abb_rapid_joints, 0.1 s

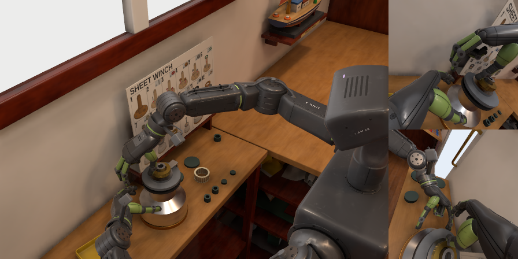R joints 93 10 -84 71 88 -60 3, 560 84 181, 0 -2 -100, 53 85 -2, 54, tips 11 19 123, 24 88 125, 6 88 125, -10 41 66, -22 39 59. L joints 44 47 -51 93 103 -33 30, 543 97 107, -12 -90 -43, -99 12 2, 88, tips 15 5 125, 24 -98 125, 7 -98 125, -10 -41 66, -21 -39 60. Torso joints 369. Base. Camera -52 668 979, 47 -64 -61, -81 -59 0
T_ROB_R: MoveAbsJ [92.9,10.3,-84.4,71.1,88.3,-60.5,3.2], vmax, fine, tool0;
T_ROB_R: g_MoveTo 54.1;
T_ROB_R: Set_thumb [10.5,19.0,123.0];
T_ROB_R: Set_index [24.0,88.3,125.2];
T_ROB_R: Set_middle [6.4,88.0,125.0];
T_ROB_R: Set_ring [-9.7,40.7,65.8];
T_ROB_R: Set_little [-21.6,38.8,59.1];
T_ROB_L: MoveAbsJ [44.5,47.0,-51.1,93.0,102.7,-32.9,29.7], vmax, fine, tool0;
T_ROB_L: g_MoveTo 88.2;
T_ROB_L: Set_thumb [15.1,4.8,124.7];
T_ROB_L: Set_index [23.5,-98.4,125.2];
T_ROB_L: Set_middle [6.8,-98.4,125.3];
T_ROB_L: Set_ring [-9.5,-40.5,66.0];
T_ROB_L: Set_little [-21.5,-38.9,59.5];
Set_torso [369.3];
Set_base [0.0,0.0,0.0];

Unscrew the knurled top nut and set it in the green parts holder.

T_ROB_R: MoveAbsJ [93.6,13.4,-86.1,76.8,87.9,-59.5,6.8], vmax, fine, tool0;
T_ROB_R: g_MoveTo 65.4;
T_ROB_R: Set_thumb [20.5,7.0,124.0];
T_ROB_R: Set_index [23.8,89.1,125.0];
T_ROB_R: Set_middle [6.4,88.1,125.0];
T_ROB_R: Set_ring [-9.8,40.8,65.9];
T_ROB_R: Set_little [-21.4,38.8,59.1];
T_ROB_L: MoveAbsJ [44.5,46.7,-51.2,92.7,102.6,-32.8,29.6], vmax, fine, tool0;
T_ROB_L: g_MoveTo 88.3;
T_ROB_L: Set_thumb [15.2,5.1,124.6];
T_ROB_L: Set_index [23.9,-97.8,125.9];
T_ROB_L: Set_middle [6.9,-98.6,125.2];
T_ROB_L: Set_ring [-9.6,-40.6,65.3];
T_ROB_L: Set_little [-21.3,-38.9,59.6];
Set_torso [370.8];
Set_base [-0.3,0.1,0.0];
